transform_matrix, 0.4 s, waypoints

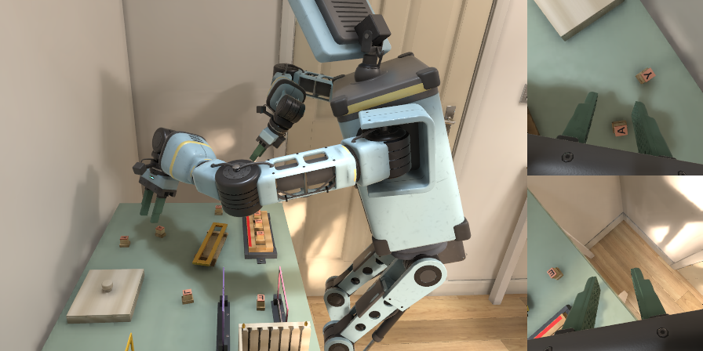R 411 -105 168, 51 -14 -85, -26 -97 0, 38. L 641 244 101, 21 31 -93, 84 -55 0, 42. Base. Camera 199 1078 651, 14 -90 -42, -98 -17 4
right matrix: 0.822 -0.256 0.509 0.411 -0.217 -0.967 -0.136 -0.105 0.527 0.001 -0.850 0.168; gripper: 0.038
left matrix: 0.510 0.836 0.205 0.641 0.775 -0.549 0.313 0.244 0.375 -0.001 -0.927 0.101; gripper: 0.042
base: 0.000 0.000 0.000

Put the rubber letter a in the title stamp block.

right matrix: 0.822 -0.255 0.509 0.411 -0.217 -0.967 -0.135 -0.105 0.527 0.000 -0.850 0.168
left matrix: 0.234 0.968 0.087 0.643 0.916 -0.250 0.315 0.193 0.327 0.006 -0.945 0.065
